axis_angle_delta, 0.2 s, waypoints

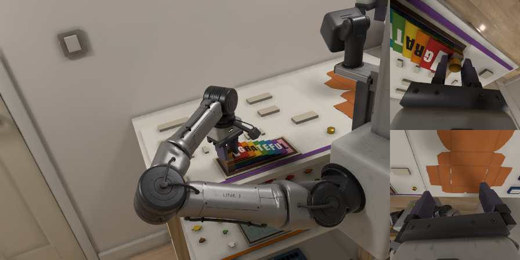R 402 -372 273, 0 0 -100, 0 -100 0, 94. L 332 291 81, 0 0 -100, -18 98 0, 31. Base. Camera -381 684 684, 78 -33 -53, -48 -86 -16

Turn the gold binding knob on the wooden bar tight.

right position: 0.0 0.0 0.0
left position: 0.0 0.0 0.0; rotation: 0.00 0.00 1.00 27.2
base: 0.0 0.0 0.0
